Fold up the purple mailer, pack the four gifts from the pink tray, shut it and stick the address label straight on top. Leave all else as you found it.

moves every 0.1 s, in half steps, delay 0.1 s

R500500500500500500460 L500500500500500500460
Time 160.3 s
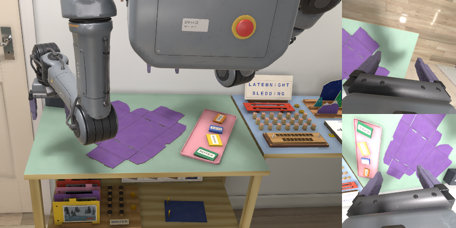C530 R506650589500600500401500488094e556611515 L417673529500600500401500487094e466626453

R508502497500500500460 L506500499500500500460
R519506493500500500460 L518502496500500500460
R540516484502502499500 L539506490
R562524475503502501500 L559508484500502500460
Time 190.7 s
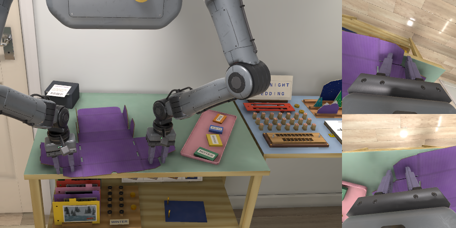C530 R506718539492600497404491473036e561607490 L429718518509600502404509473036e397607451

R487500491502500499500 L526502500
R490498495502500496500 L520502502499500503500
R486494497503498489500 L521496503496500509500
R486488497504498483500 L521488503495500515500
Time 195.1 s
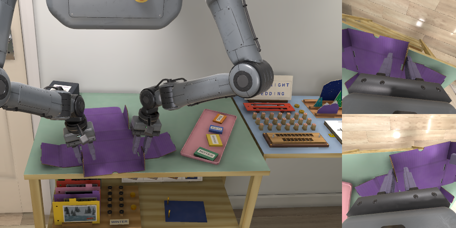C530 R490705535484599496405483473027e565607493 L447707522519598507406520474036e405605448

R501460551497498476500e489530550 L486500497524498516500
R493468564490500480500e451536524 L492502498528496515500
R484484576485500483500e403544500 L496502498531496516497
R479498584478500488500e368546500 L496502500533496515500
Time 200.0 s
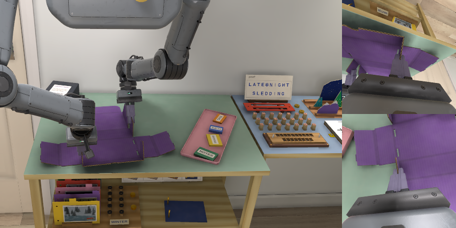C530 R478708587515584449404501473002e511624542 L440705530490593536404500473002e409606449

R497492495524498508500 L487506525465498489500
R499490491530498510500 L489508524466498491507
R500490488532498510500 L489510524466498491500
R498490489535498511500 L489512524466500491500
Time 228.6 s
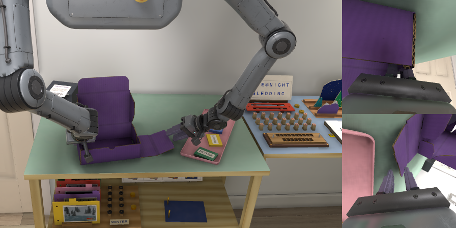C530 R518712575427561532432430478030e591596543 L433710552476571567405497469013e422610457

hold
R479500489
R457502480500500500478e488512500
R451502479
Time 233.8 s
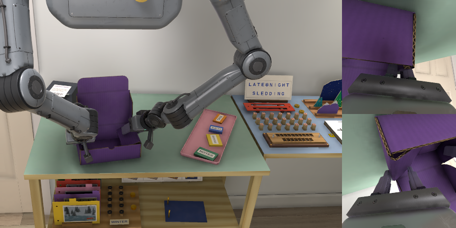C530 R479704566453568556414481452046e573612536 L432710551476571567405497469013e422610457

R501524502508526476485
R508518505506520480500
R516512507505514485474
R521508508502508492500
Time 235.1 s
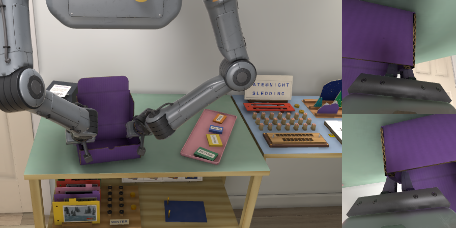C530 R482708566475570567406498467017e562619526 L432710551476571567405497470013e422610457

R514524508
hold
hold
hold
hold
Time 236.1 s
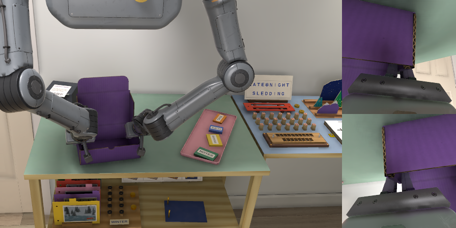C530 R482708566477569568406502467018e560619526 L432710551476571567405497470013e422610457

R513520509
hold
R511514507500502493490
R511514507500502493490
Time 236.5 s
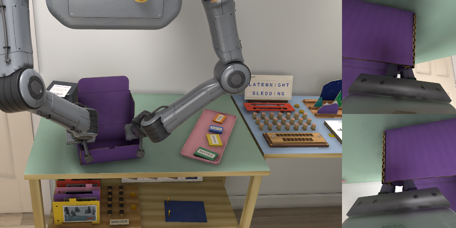C530 R483710567481570569405506469021e558620526 L433710552476571567405497470013e422610457

R511516507502502492490
hold
R509516506503500489496
R508516505503500489500
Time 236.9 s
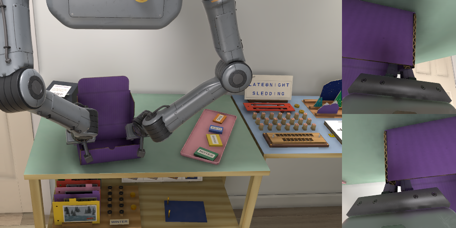C530 R483710567481570568405504469014e558620526 L433710551476571567405497469013e422610457

hold
hold
R506514506
hold
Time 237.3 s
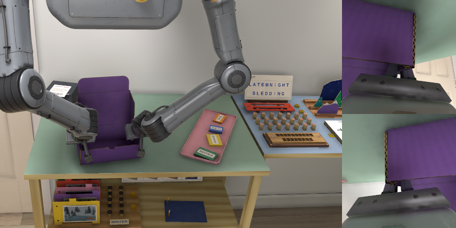C530 R483710567482570569405506469014e558620526 L433710551476571567405497469013e422610457

hold
R506508501500500496510
R506502499500500496508
R503494501503500493500
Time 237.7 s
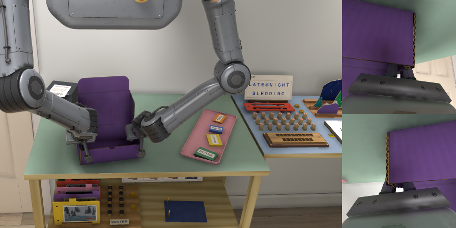C530 R484711567483571568405507469024e558620526 L433710551476571567405497469013e422610457

R506498501505500485500 L500500500500500500509
R506502501507500484500 L501502497
R506504501506500487500 L499502494
R507510503 L500502493499502503500
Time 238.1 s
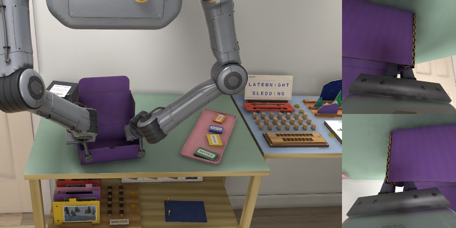C530 R485710567489570571406517470023e553622524 L433710551477571567405497469023e422610457

R504514502500502500500 L498502497499502506500
R503520501498502504500 L496506498497500507500
R503524501497500502497 L496508498498500508500
R503526501500500500496 L494512499496500509500
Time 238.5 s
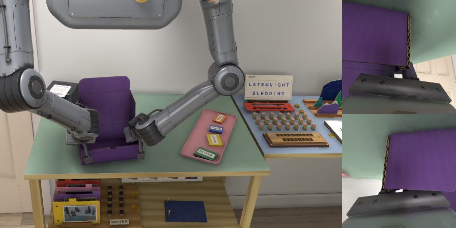C530 R485712567489570571406516470023e553622524 L433710551475571566405494470023e422610457

R504532502 L494516499496500509500
R504534502 L493518497
R504534502 L496520498
R497498499502500499500 L497496499
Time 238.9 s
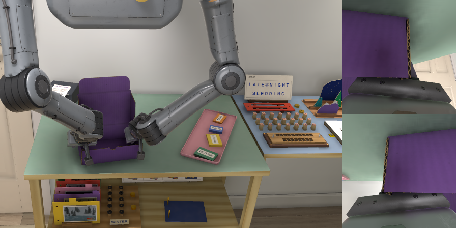C530 R485713567489571569406514470021e553621524 L433712551471571565405489470023e424611460

R499500498500500500500 L497492499503500501500
hold
R499502503
L498500501
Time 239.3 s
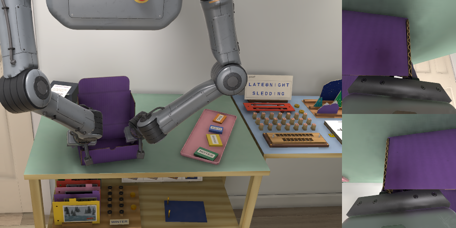C530 R484713566488573567406513470020e555622524 L432712550472571564405489470022e424611459

R498498504507500503500 L498498501503500498500
R497494507509500511500 L499496503504500495500
R497490507507500512503 L499494503505500492500
R499488506505500508500 L501490502503500493500
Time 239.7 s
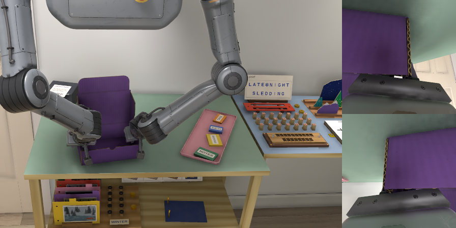C530 R484712566485571569405509470020e556621524 L432711551473570566405492470022e423611458

R498488501503500505500 L502490499502500496500
hold
hold
R501500502500500500497
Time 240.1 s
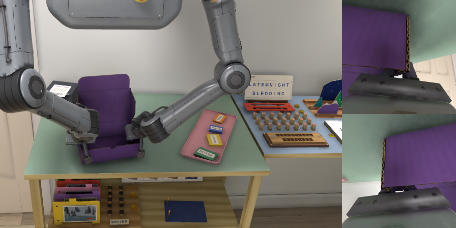C530 R484710567483569570405506470023e557620524 L433710551475570567405495470022e422610457

R500500500500500500496
R501502502500500500509
R500502500
hold
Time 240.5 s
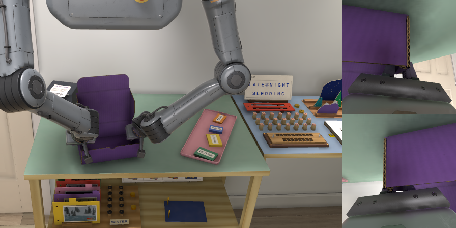C530 R484710567482569570405506470019e557620524 L433710551475570567405495470022e422610457

hold
hold
hold
R500500500501500502489 L500500500501500497489
R500500500499500503500
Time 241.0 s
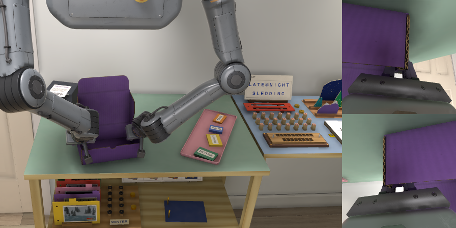C530 R484710567482569570405506470022e557620524 L433710551475570567405495470022e422610457

hold
hold
L500502500
R501500502502502499508
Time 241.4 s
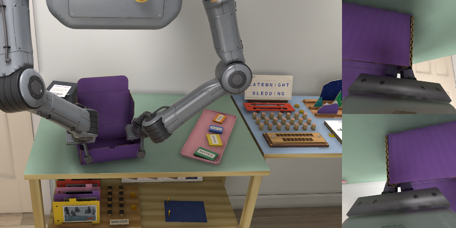C530 R484710566480569569405504469014e558620524 L433710551476570567405497470014e422610457

R502502503502502496500 L499502498500502500497
R503502505504502491500
R505502504505502485500
R506502501504502483500 L499502498498500501508
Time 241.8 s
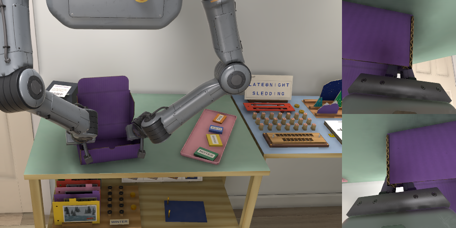C530 R484710567483569570405507470022e557620524 L433710551477570568405497470014e422610456

R508504502504500483500
R511506503505500485500
R511512503 L497502499498502504500
R511518503501502497500 L497504499499502506500
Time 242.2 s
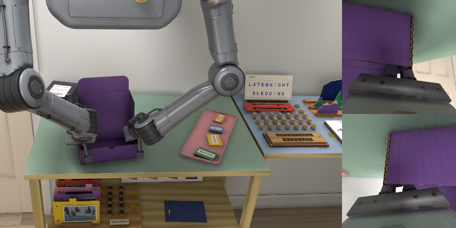C530 R484710567490568573406518470023e552622522 L433710551476570567405497470014e422610457

R509524504498502501500 L500504500498500508500
R509528504498500501500 L500506500496500509500
R509530504500500500500e486502509 L498510501498500508500
R508534505 L494514499498500508500
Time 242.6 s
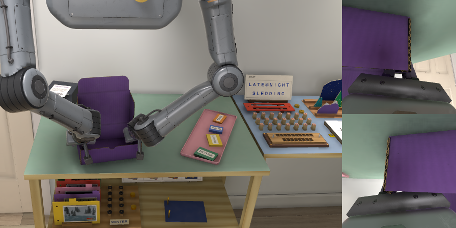C530 R484712567489569571406515470023e552622522 L432711551473570566405492470022e423610458

R508534505 L499516498
R509534506 L498520497
R507532507 L499524498
R499500498500500500500 L500498500
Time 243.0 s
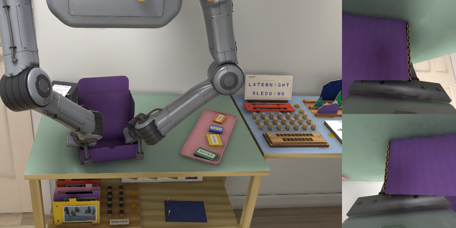C530 R484713566489572568406515470022e552621523 L432713551471571564405488470022e425611460

L498496501504500502500
R499500503 L499498503
hold
hold
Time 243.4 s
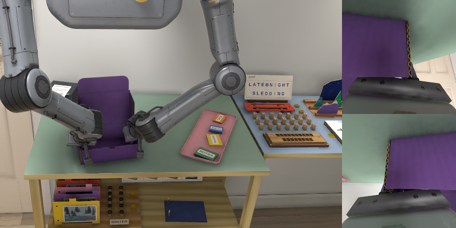C530 R484713566490574567406514470022e554621524 L432712551471571564405488470022e425611459

R499498503509500511500 L503496501507500496500
R500492504512500519500 L503492501509500492500
R501488502508500516500 L502490499507500493500
R503488501 L503488501504500495500
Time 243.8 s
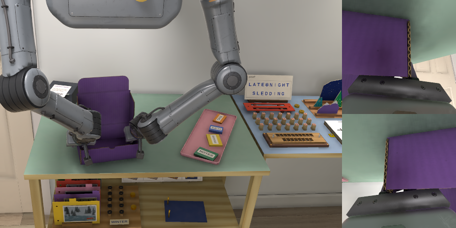C530 R484711567484570570405508470022e556620524 L432711551474569567405493470022e423610458

hold
R497498499 L500498500
hold
hold
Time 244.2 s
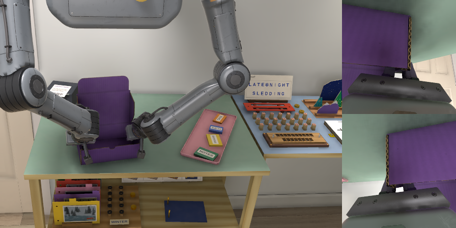C530 R484710567482569570405506470022e557620524 L433710551475569568405494470022e423610457

R497500499499500503489 L501502502501500497489
R497500499499500506500
L500500500501500497500
hold
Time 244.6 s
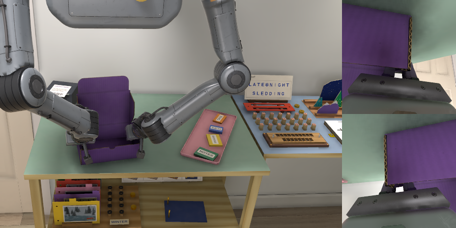C530 R484710567481569570405504470022e557620524 L433710551476569568405496470015e422610457

hold
R503502501501500497508
R504502502501500494500
R505504504504500491500
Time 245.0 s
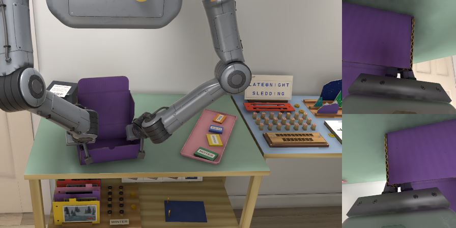C530 R484710566481569570405504470013e557620524 L433710551476569568405497470014e422610457

R507504503505502485500
R507502503504502483500 L500500500501500502508
R509504504504502483500
R512506504505502485500
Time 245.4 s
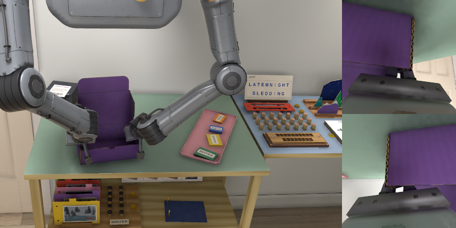C530 R484710567487568572406513470022e554621523 L433710551476569568405497470014e422610457

R508512502 L496502498498500504500
R506518501499500498500 L497504499499500506500
R504522502498500501500 L497504499497500507500
R504526502498500501500 L496506498498500508500
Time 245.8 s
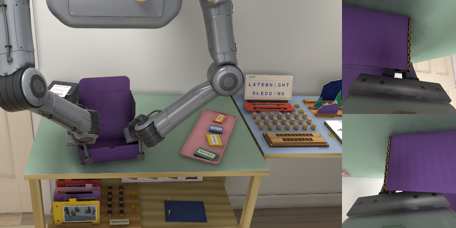C530 R485711567489568573406516471022e552621522 L433710551474569568405495470022e423610457

R504532502500500500500e484504508 L494512499498500508500
R503534505 L494516499496500509500
R497498499500500500500 L499496498500500500500
L499494498
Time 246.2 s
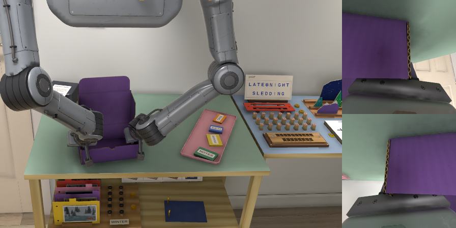C530 R485712566490572568406515470022e553621523 L433711551472569566405490470022e425610459

R497500502508500502500
L499498503502500499500
R500500500 L500498500
hold
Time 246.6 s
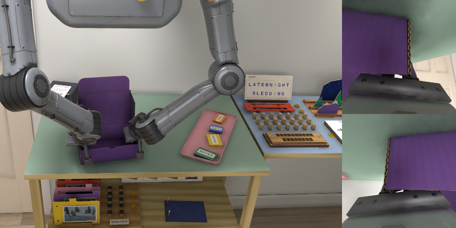C530 R484712567489571570406515470022e553621523 L432711551472569567405491470022e424610459

R500500500504500502500
R498496501502500511500 L501502497498500497500
R498494501501500516500 L502502496497500495500
R499492498500500514500 L502496499498500497500
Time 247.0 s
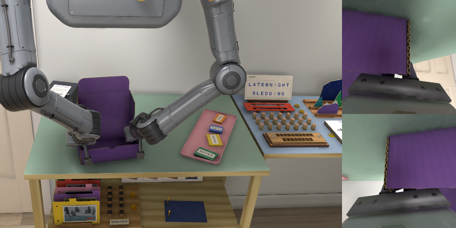C530 R484711567485570570405509470022e555620524 L433711550474570566405493470022e423610458

R499488498 L503490501500500496500
L501494502501500497500
hold
hold
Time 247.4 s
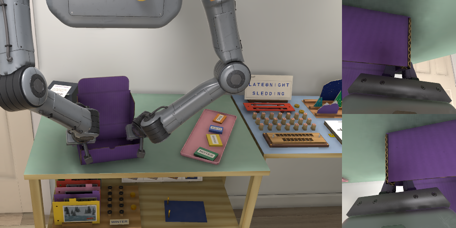C530 R484710567482569570405506470022e557620524 L433710550475571566405494470022e423609457

L500500500
R498502501500498500496
R499506506
R501508509
R501504506503500493500
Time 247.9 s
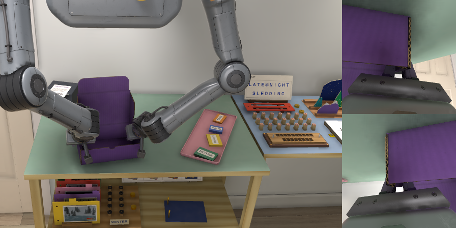C530 R484710567482569570405506470022e557620524 L433710550475571566405495470022e423609457

R504500502504500488500
R506498501504500483500
R508498502505500485500
hold
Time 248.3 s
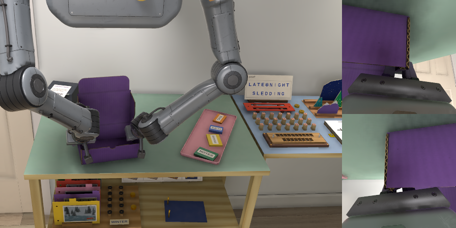C530 R484710568487568572406514469019e554621523 L433710550475571566405495470022e423609457

R504500502501502494500
hold
hold
R504502502501500497497
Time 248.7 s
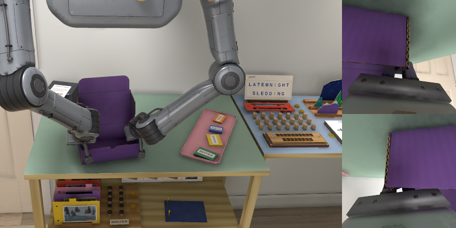C530 R485710568489568572406517469018e553621523 L433710550475571566405495470022e423609457

hold
hold
R504504502
R504508502
R504514502
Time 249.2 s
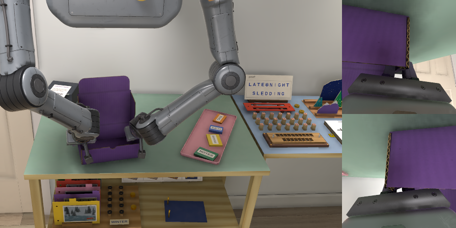C530 R485710568488568572406517469017e553621523 L433710550475571566405495470022e423609457

R504518502
R504526502501502497500
R504532502
R504536502
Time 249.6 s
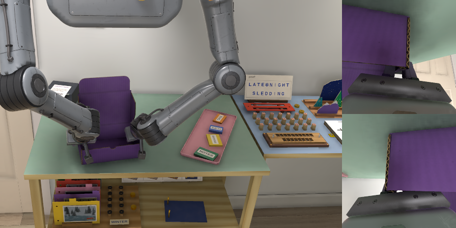C530 R485712568487568572406515469018e553621523 L433710550475571566405495470022e423609457

R504536502
R497498499500500500500
hold
hold
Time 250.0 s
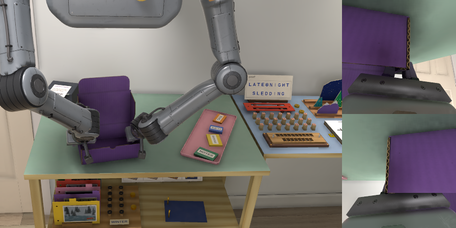C530 R484711568486570570406512468017e555620523 L433710550475571566405495470022e423609457

hold
hold
R498500501503502501506
R498500501499504503500
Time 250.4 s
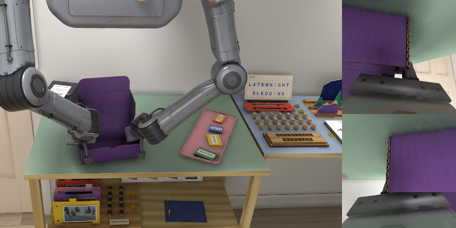C530 R484712568485569571406513468017e554620523 L433710550475571566405495470022e423609457

R498498501500504504500
R497496502500502504500
R498492501500500504500
R498488501499500503500
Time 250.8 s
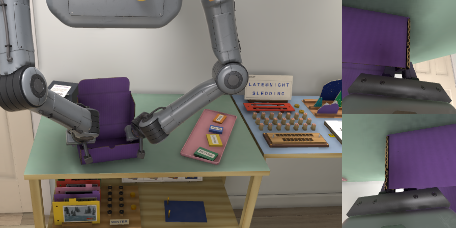C530 R484711568483569570405508469023e556620523 L433710550475571566405494470022e423609457

hold
hold
R500500500
hold
R501498497 L502500499
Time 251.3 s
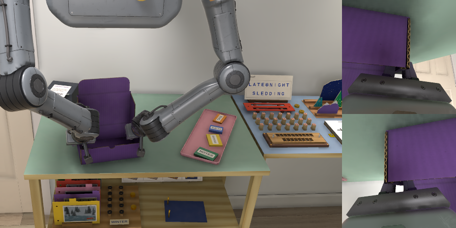C530 R484710568483570570405507470023e557620523 L433710550475571566405494470022e423609457

R501492490 L504490491
R505480478 L508478479
R511462460 L515462460
R515448445498500501500 L519446448500500500506
